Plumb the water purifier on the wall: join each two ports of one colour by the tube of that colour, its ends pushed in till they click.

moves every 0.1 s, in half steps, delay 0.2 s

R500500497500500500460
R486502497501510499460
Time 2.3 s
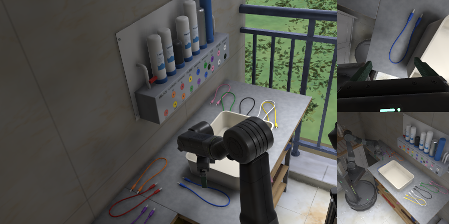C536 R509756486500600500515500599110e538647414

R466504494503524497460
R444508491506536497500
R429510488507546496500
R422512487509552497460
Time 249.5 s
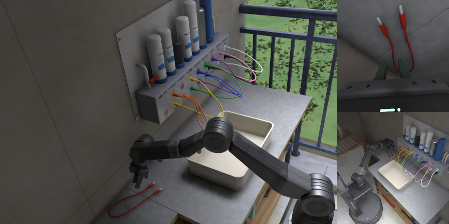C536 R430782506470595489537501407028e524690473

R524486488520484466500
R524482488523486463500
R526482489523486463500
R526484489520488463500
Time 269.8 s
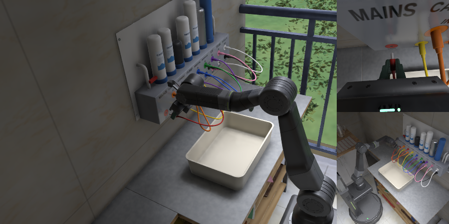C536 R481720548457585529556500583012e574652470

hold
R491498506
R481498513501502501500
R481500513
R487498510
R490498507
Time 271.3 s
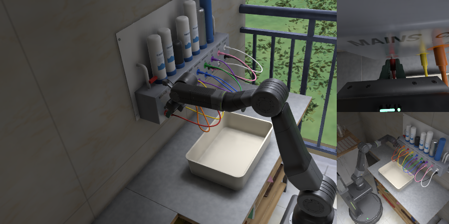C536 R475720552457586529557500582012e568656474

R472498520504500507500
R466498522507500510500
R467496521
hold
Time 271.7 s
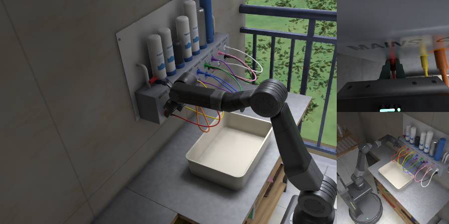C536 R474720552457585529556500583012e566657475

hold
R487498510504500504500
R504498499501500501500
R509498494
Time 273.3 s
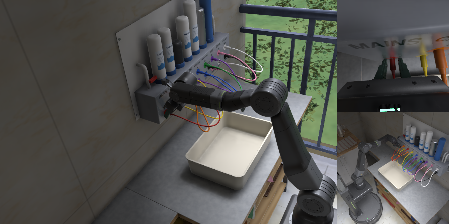C536 R474720552457585530556500583028e568656474

hold
R510482493
R519464487
R527448482
R533440479
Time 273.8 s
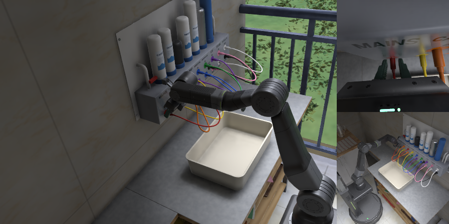C536 R476716551457585530556500583028e570654473

R537432475
R540424472
R541418471
R543416472
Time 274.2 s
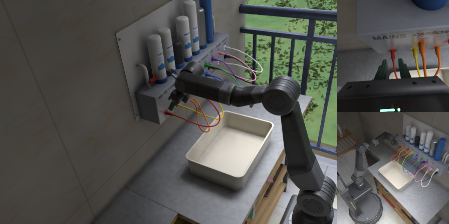C536 R482704547457585530556500583028e576651469

R543418472
R541422474
R536436476
R526452483
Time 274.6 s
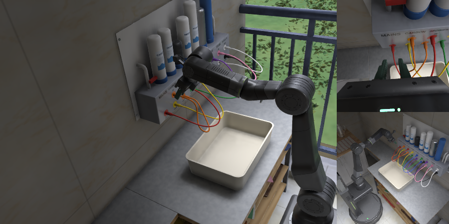C536 R492684540457585530556500583028e586647462

R513474490
R504490496
hold
hold
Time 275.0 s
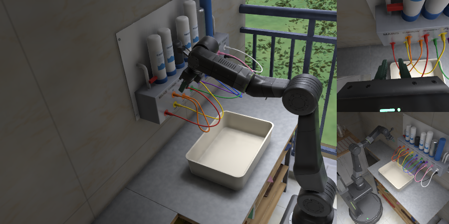C536 R496677537457585530556500583028e589647460

hold
hold
hold
hold
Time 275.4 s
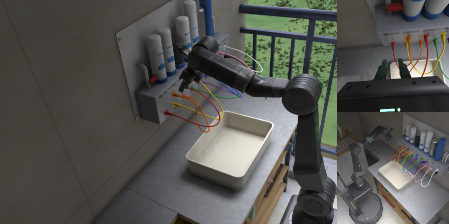C536 R496677538457585530556500583028e589647460

hold
hold
hold
hold
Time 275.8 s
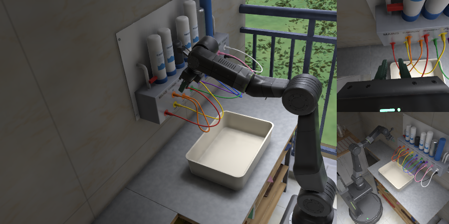C536 R495677538457585530556500583028e589647460

done
